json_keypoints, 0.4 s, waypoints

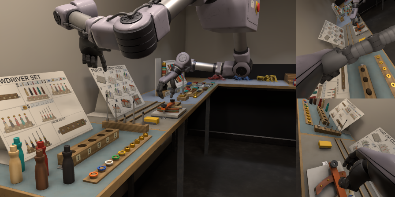R 373 -210 959, 1 0 -100, 67 74 0, 37, tips 14 21 124, 23 73 125, 5 73 125, -11 40 66, -27 38 59. L 390 329 1122, -9 15 -99, -49 85 17, 76, tips 122 -1 32, 30 -143 97, 5 -40 64, -11 -38 59, -27 -36 55. Base. Camera -260 1040 1196, 51 -84 -18, -86 -52 0
{"right": {"points": [372.2, -210.1, 1078.8, 353.8, -231.3, 958.7, 391.9, -189.0, 958.9], "thumb": [14.5, 20.9, 124.0], "index": [22.8, 72.6, 125.0], "middle": [5.0, 73.2, 125.4], "ring": [-11.3, 40.0, 66.3], "little": [-27.1, 37.7, 59.1]}, "left": {"points": [400.7, 311.7, 1240.5, 366.6, 370.2, 1130.5, 413.7, 288.3, 1114.1], "thumb": [121.9, -0.6, 31.8], "index": [30.3, -142.9, 97.1], "middle": [5.0, -40.2, 63.7], "ring": [-11.2, -37.8, 59.0], "little": [-26.7, -35.6, 54.7]}, "base": [0.0, 0.0, 0.000]}

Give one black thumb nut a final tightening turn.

{"right": {"points": [380.5, -261.0, 1078.5, 372.8, -288.5, 958.4, 389.2, -233.3, 958.5], "thumb": [14.4, 20.4, 123.9], "index": [22.7, 72.5, 125.0], "middle": [5.0, 72.5, 125.1], "ring": [-11.5, 40.3, 65.8], "little": [-27.3, 37.7, 59.2]}, "left": {"points": [400.9, 311.7, 1240.6, 366.7, 370.3, 1130.6, 413.8, 288.4, 1114.2], "thumb": [122.3, -1.1, 32.2], "index": [30.8, -143.0, 97.0], "middle": [5.0, -39.9, 64.5], "ring": [-10.9, -37.1, 58.6], "little": [-26.9, -34.8, 55.3]}}
